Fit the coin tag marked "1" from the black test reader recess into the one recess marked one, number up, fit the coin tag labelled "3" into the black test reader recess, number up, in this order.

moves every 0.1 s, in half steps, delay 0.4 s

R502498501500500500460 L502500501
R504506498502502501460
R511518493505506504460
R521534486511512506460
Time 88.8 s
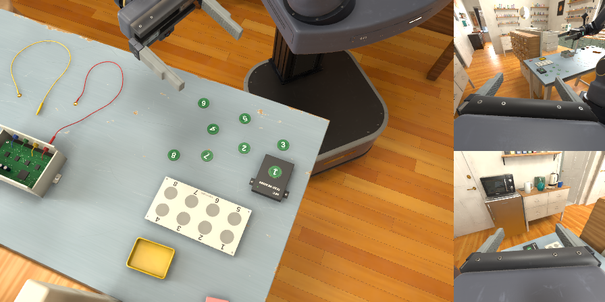C566 R492614336572522434433499426110e504553403 L616615377430516431432513572110e654552474

R529552480515516510460
R534564474518520512472
R537570470522524515500
R538574472523524513500
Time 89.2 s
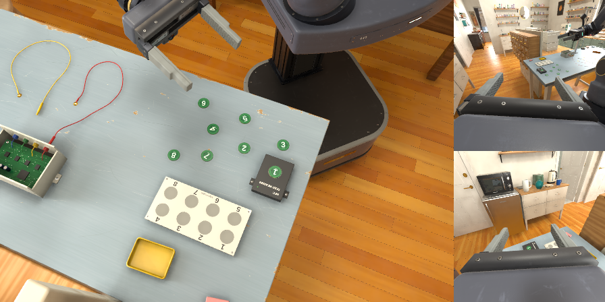C566 R493617335569525433430500428083e505552404 L616615377430516431432513572110e654552474

R538574472523524513500
R537574470523526516500
R535572472522524515500
R537572473522524515500
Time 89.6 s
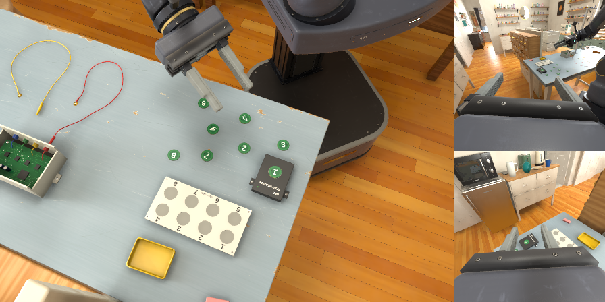C566 R501631329556541428420503440048e508551406 L616615377430516431432513572110e654552474

R537574473522524515500
R534566476520522513500
R530558478517520511500
R527550483512514507500
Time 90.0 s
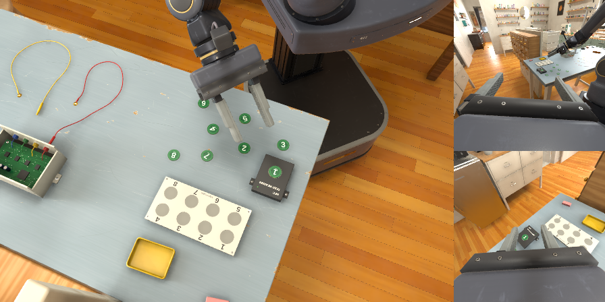C566 R509647322538557427410503456048e508551406 L616615377430516431432513572110e654552474

R523540490507508503500
R516526493 L499498502
R508512496
hold
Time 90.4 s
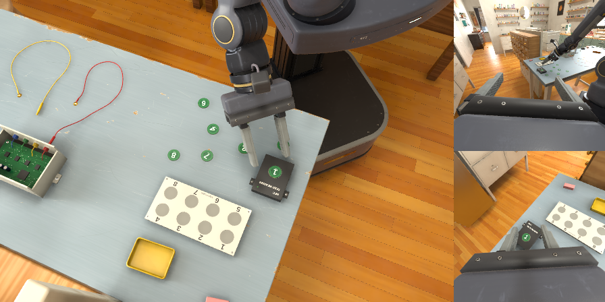C566 R516661316522570432405500470048e504554399 L616615377430516431432513572110e654552474

R499498502500500500500
hold
hold
hold
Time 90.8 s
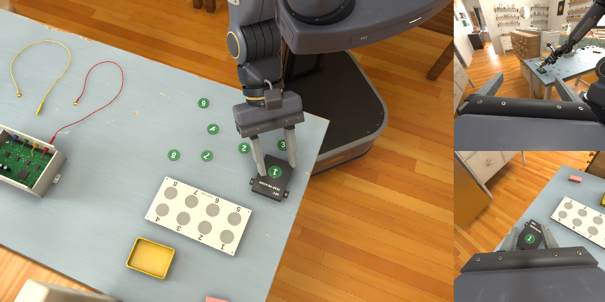C566 R519667315519571433404500472048e502556392 L616615377430516431432513572110e654552474

hold
R502496501
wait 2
R499498502
hold
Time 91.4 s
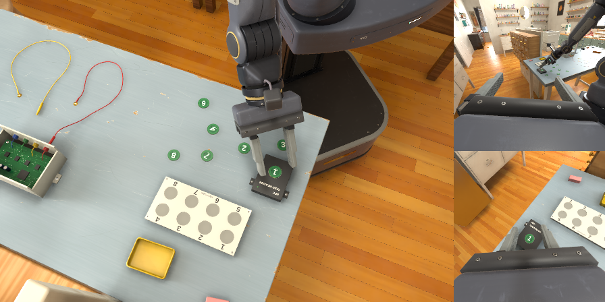C566 R519666315519571433404500472048e502556392 L616615377430516431432513572110e654552474

hold
hold
hold
R500500503500500500484
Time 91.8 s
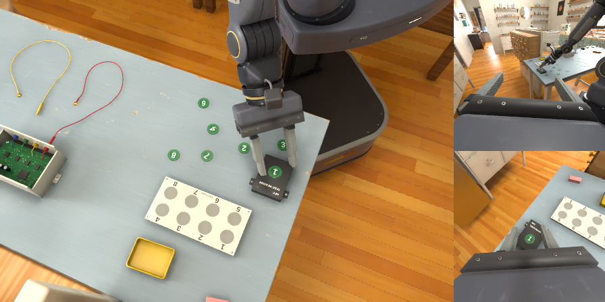C566 R519666315519571433404500472048e502556393 L616615377430516431432513572110e654552474

R501512506
R504524508
R502534507
R501536506
R499530504
R500520503
hold
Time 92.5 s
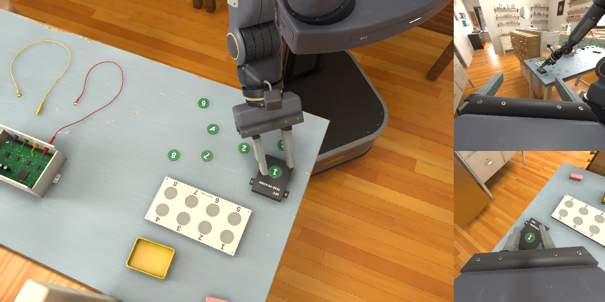C566 R519669315519572433404500472032e501557390 L616615377430516431432513572110e654552474

hold
hold
R500500503500500500497
hold
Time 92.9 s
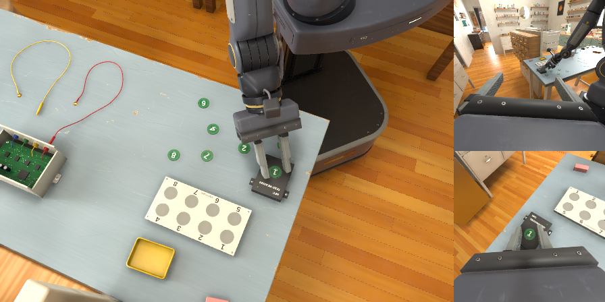C566 R519675316520572433404500472032e500561384 L616615377430516431432513572110e654552474

hold
R500500503500500500496
R500500500
R500500500500500500497
hold
R500500500500500500497
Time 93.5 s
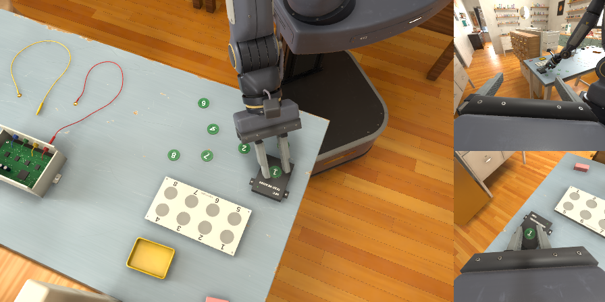C566 R519675316520571433404500472028e500561383 L616615377430516431432513572110e654552474

hold
hold
R500500500500500500496
R500500500500500500508
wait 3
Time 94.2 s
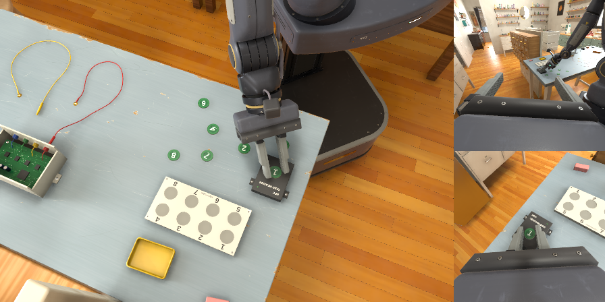C566 R519675316520571433404500472024e500561383 L616615377430516431432513572110e654552474

hold
R500500503
hold
hold
R500500500
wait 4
R500496500
R502484501
R501470498
R491458485500504500500
R478454464500510500500
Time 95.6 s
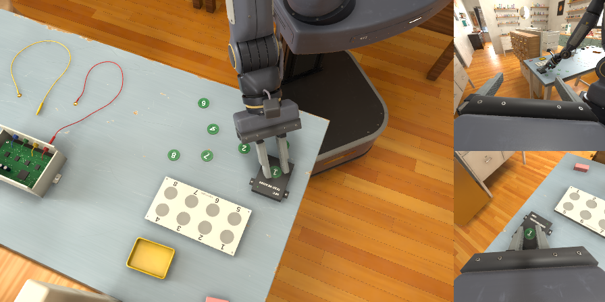C566 R519675316520571433404500472024e500561383 L616615377430516431432513572110e654552474

R458472443500516500500
R447496429500520500500
R439508423500524500500
R440508424499524502500
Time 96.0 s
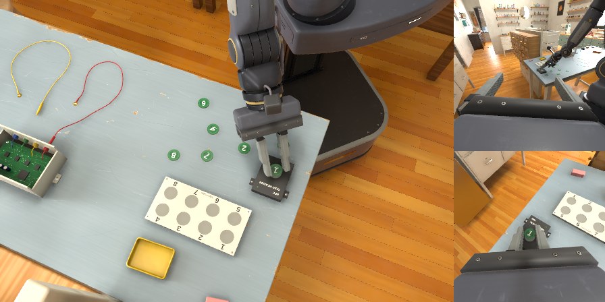C566 R519670315519571432404500473024e501558388 L616615377430516431432513572110e654552474

R442506428499522502500
R448504437499518502500
R459504452500514500500
R474502469500510500500
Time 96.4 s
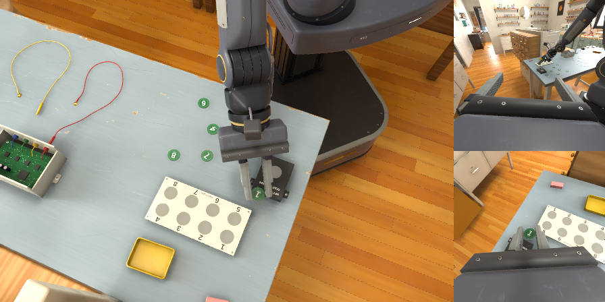C566 R508668300509572431401501487024e500560384 L616615377430516431432513572110e654552474

R487498487
hold
hold
hold
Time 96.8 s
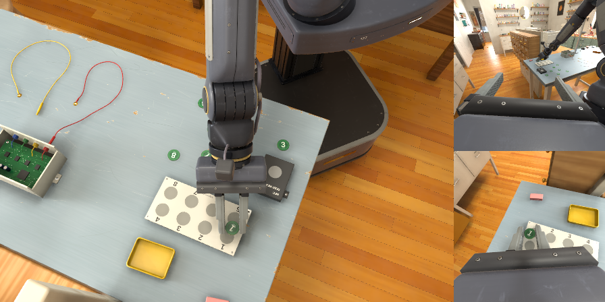C566 R497670285499572430400500502024e500566374 L616615377430516431432513572110e654552474

hold
R499498502
hold
hold
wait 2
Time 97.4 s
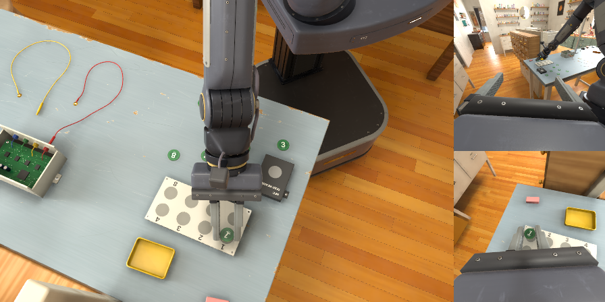C566 R496670285498572430400500503024e500566374 L616615377430516431432513572110e654552474

hold
R502510504
R501522506
R499526504
R499524504
R500518503
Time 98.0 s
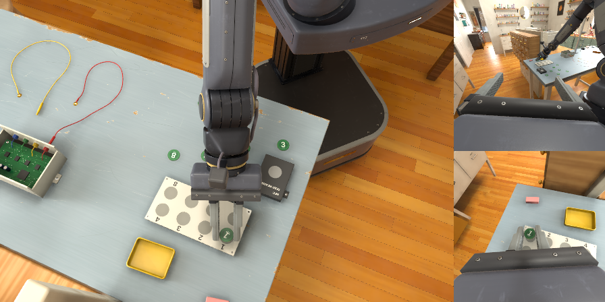C566 R496670285498572430400500503024e500567373 L616615377430516431432513572110e654552474

R500514503
R500506503
hold
hold
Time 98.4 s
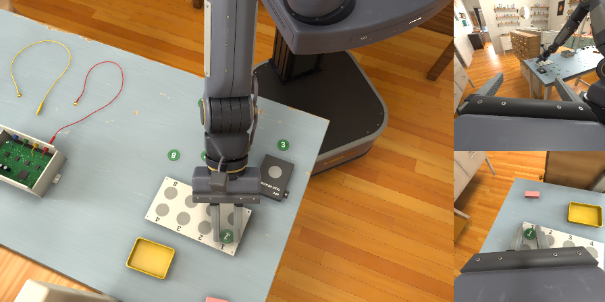C566 R495675285498572430400500503024e501568370 L616615377430516431432513572110e654552474

hold
hold
R500498500
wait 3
R500498503500500500510
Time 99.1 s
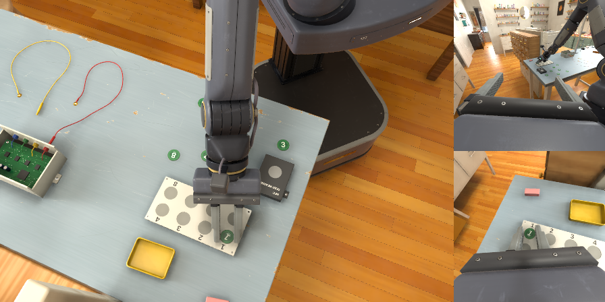C566 R495677285498572430400500503024e501569369 L616615377430516431432513572110e654552474

R500498503500500500507
hold
hold
hold
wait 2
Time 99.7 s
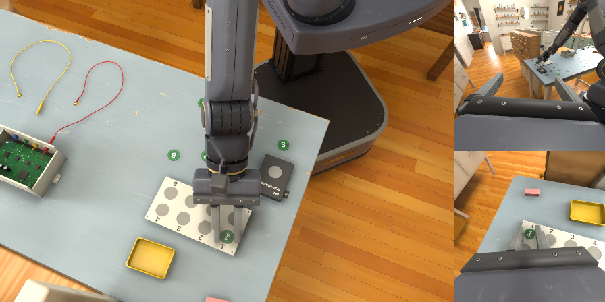C566 R495677285498572430400500503031e501569369 L616615377430516431432513572110e654552474

hold
R499486502
R499470502
R501448508
R508438522500496500500
R525456546500492500500
R542482569502488501500
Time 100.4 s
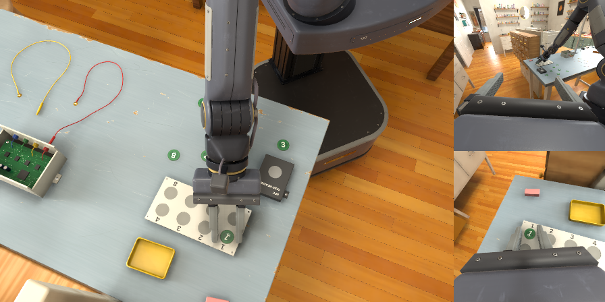C566 R495675285498572430400500503031e501568371 L616615377430516431432513572110e654552474

R551498580503484500500
R551504580503484500500
R550508584503484500500
R555508582503484500500
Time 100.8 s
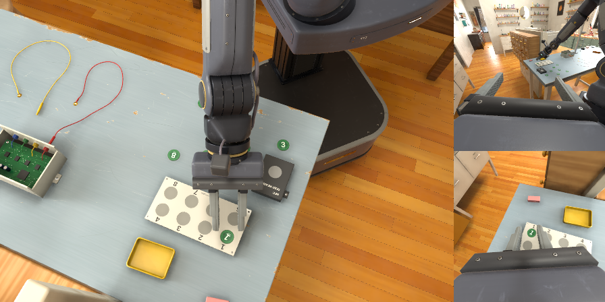C566 R498666290500572430400500500031e500563380 L616615377430516431432513572110e654552474

R551508580503484500500
R550508581502484501500
R548508577502486501500
R543506568503488500500
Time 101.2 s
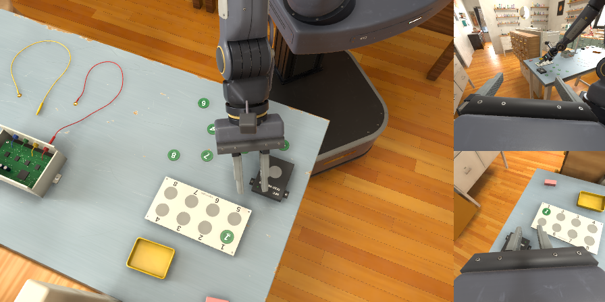C566 R510667309509573432401500487031e504556390 L616615377430516431432513572110e654552474

R531504551501490498500
R521502535501492498500
R512502517
hold
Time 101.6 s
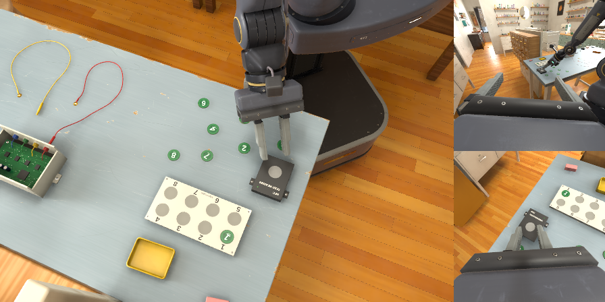C566 R519668324514574434403499478031e506554395 L616615377430516431432513572110e654552474

R502500501
hold
hold
hold
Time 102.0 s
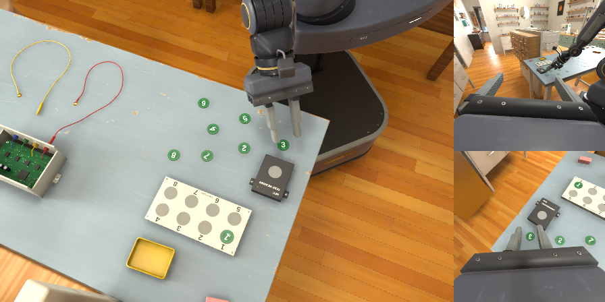C566 R524669332519575436404500472031e506553398 L616615377430516431432513572110e654552474

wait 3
R499514502
R499528502e484516462
R499538502
R499538502
R500530500
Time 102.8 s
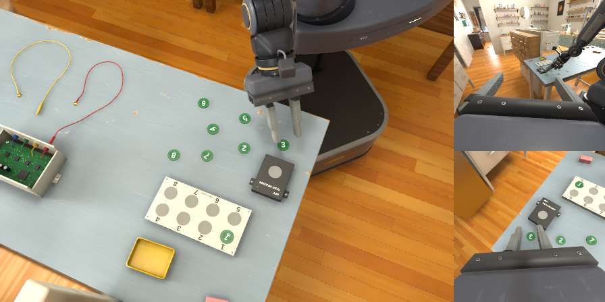C566 R524670332519574436404500472031e506553397 L616615377430516431432513572110e654552474

R499520502
hold
hold
hold
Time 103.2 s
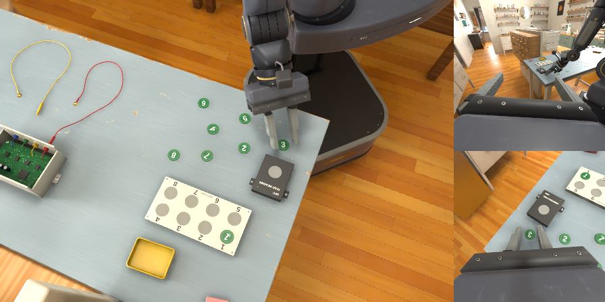C566 R524678332519575436404500472031e503558386 L616615377430516431432513572110e654552474

R502500501500500500497
R502500501500500500496
hold
hold
R499498502500500500497
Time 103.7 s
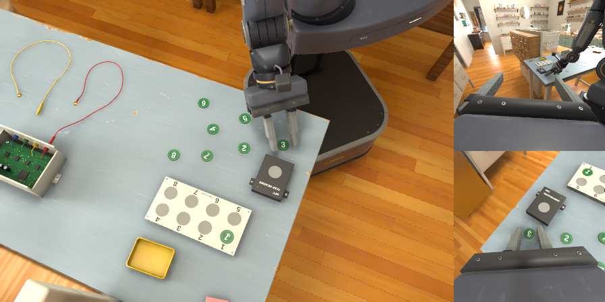C566 R524679332519575436404500472031e502559384 L616615377430516431432513572110e654552474

hold
R500498500500500500497
hold
hold
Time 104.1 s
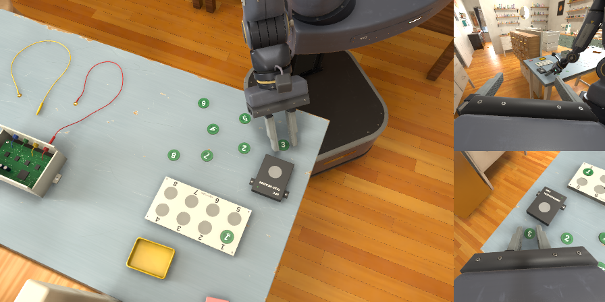C566 R524679332519575436404500472025e502559385 L616615377430516431432513572110e654552474

R500500503500500500496
R500500503500500500508
hold
hold
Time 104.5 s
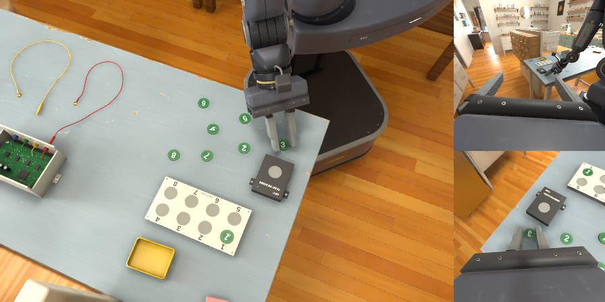C566 R524679332519575436404500472024e502559385 L616615377430516431432513572110e654552474

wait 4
R500484500
R498466499
R497448488499504502500
R491442470499510502500
R484462446500512500500
R477484430500510500500
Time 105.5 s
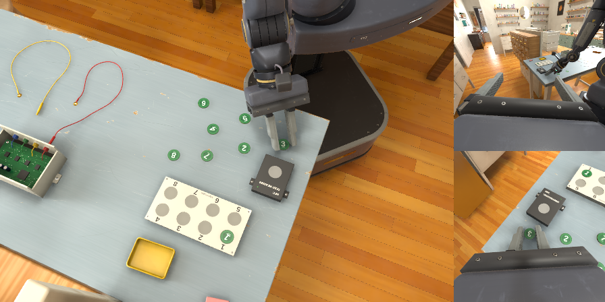C566 R524677332519575436404500472024e503558386 L616615377430516431432513572110e654552474

R479500440500508500500
R486500460498506499500
R492498481
hold
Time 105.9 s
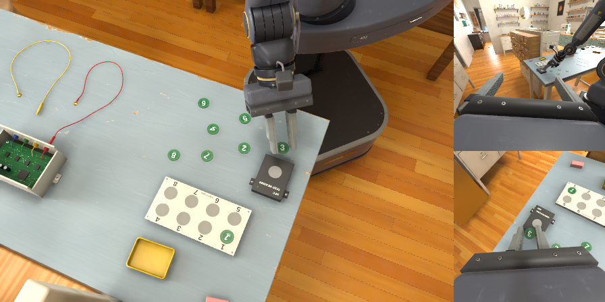C566 R521668321513575435402500479024e505554394 L616615377430516431432513572110e654552474

hold
hold
hold
hold
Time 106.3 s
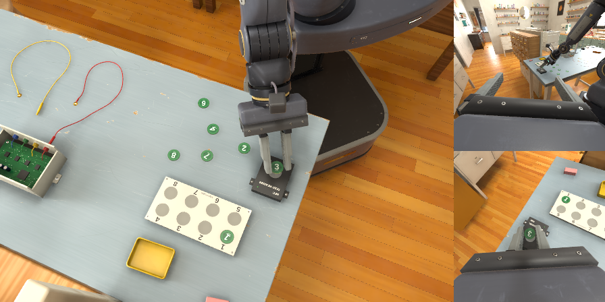C566 R519668315512574434402500482024e505556391 L616615377430516431432513572110e654552474

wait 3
R500512503
R501524506
R501528506
R499526504
R500520503
R502514501
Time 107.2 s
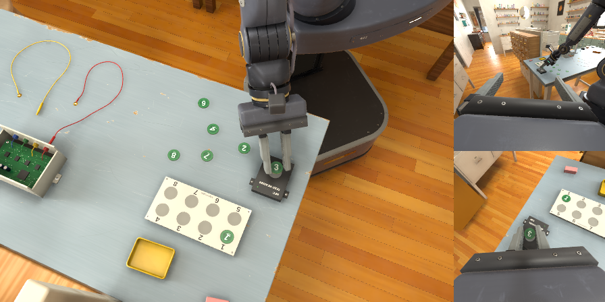C566 R519671316512574434402500482024e505557388 L616615377430516431432513572110e654552474

hold
hold
hold
R499500502
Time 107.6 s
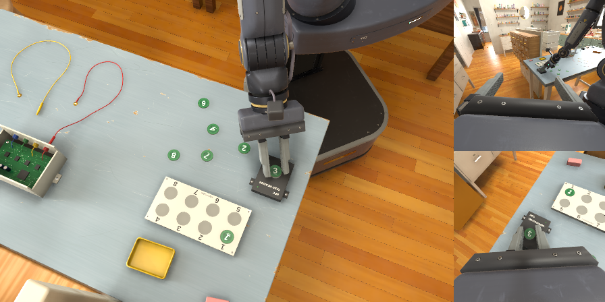C566 R519675316512574434402500482024e504559383 L616615377430516431432513572110e654552474

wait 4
R499500502500500500510
R499500502500500500507
hold
R500500503
hold
hold
hold
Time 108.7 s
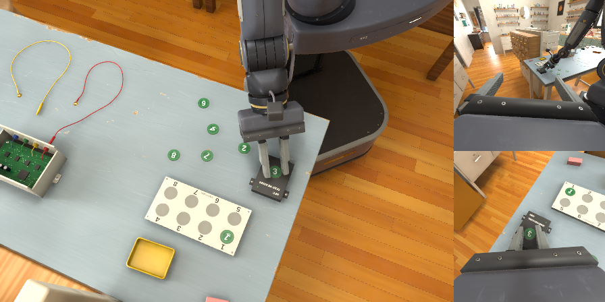C566 R519676316512574434402500482027e504559383 L616615377430516431432513572110e654552474

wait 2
R499486502
R500468503502500501540
R499440507500500500540
R500426513498500499540
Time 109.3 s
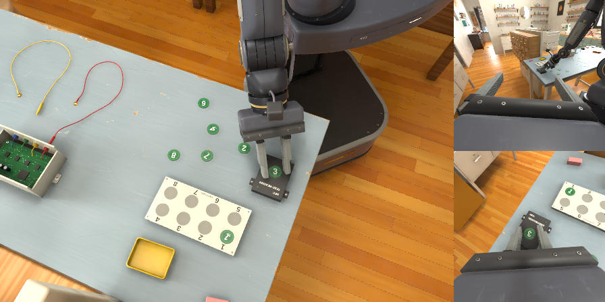C566 R519676316512574434402500482031e504559383 L616615377430516431432513572110e654552474

R497438516500500500540
R497460516500500500540
R497470513500500500540
R498472512500500500540
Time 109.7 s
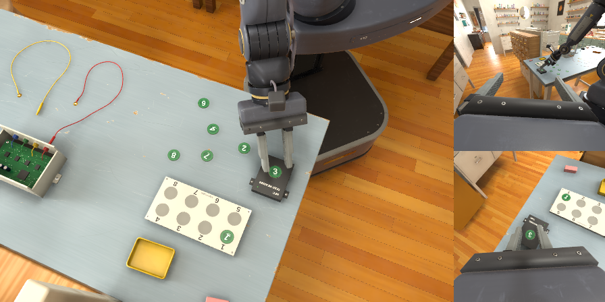C566 R519667317512574434402500482031e505556391 L616615377430516431432513572110e654552474

R497472513500500500540
R499472514
R497468516e527488540
R496472515
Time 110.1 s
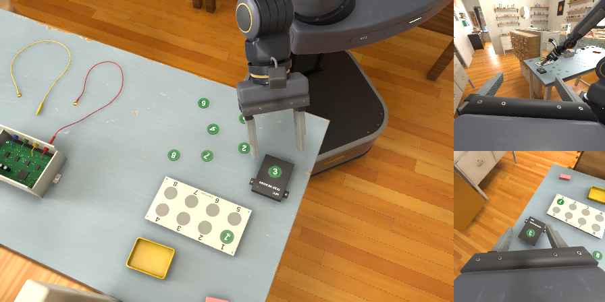C566 R518657320512574434402500482077e508551406 L616615377430516431432513572110e654552474

hold
R502496504
hold
hold
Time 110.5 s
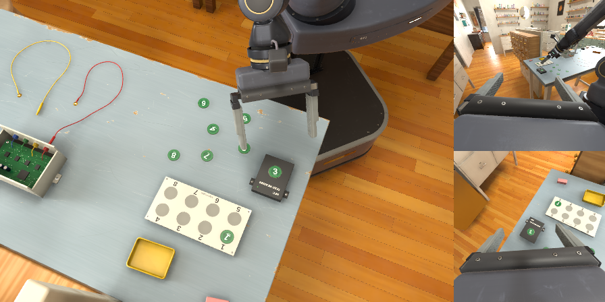C566 R517651323512574434402500482110e513549413 L616615377430516431432513572110e654552474

hold
hold
hold
R499498502
hold
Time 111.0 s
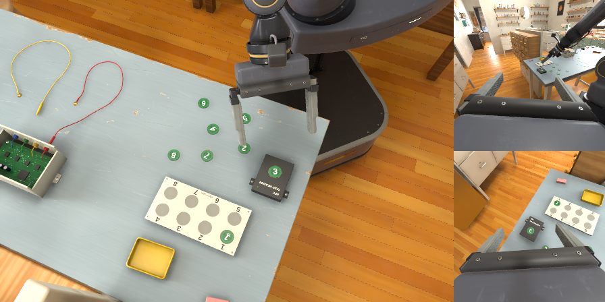C566 R518651323512574434402500482110e513548414 L616615377430516431432513572110e654552474

hold
hold
hold
hold
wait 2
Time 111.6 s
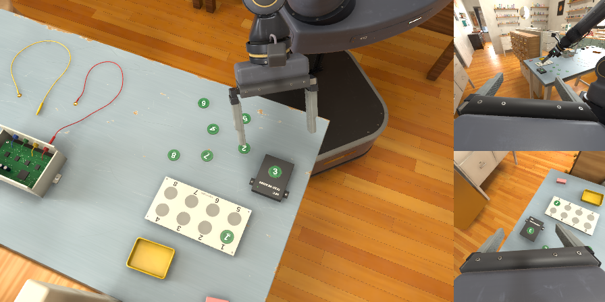C566 R518651323512574434402500482110e513548414 L616615377430516431432513572110e654552474

hold
hold
hold
hold
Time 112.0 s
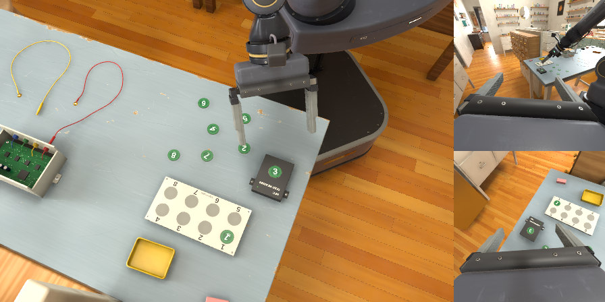C566 R518651323512574434402500482110e513548414 L616615377430516431432513572110e654552474

hold
hold
hold
hold
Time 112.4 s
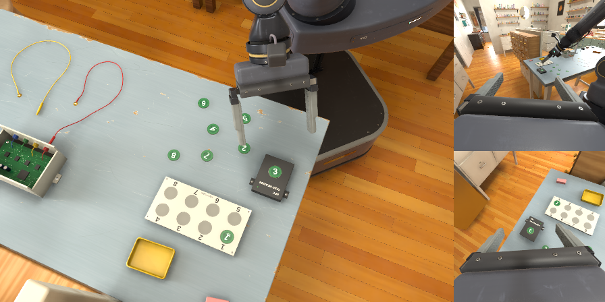C566 R518651323512574434402500482110e513548414 L616615377430516431432513572110e654552474

done
